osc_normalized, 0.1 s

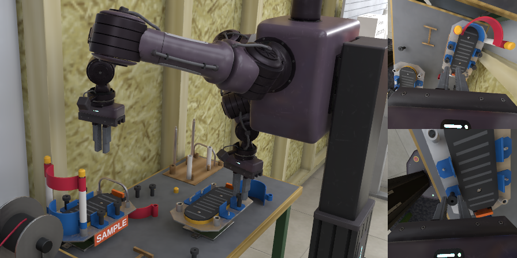R 202 -7 106, 0 0 -100, 97 -22 0, 22. L 468 295 278, 0 0 -100, 99 17 0, 13. Base. Camera -336 1147 760, 49 -80 -34, -84 -54 5

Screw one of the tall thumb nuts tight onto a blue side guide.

[0.000, 0.000, 0.000, -0.001, 0.000, -0.285, 1.00, 0.000, 0.000, 0.000, 0.000, 0.000, 0.000, 0.76, 0.000, 0.000, 0.000]
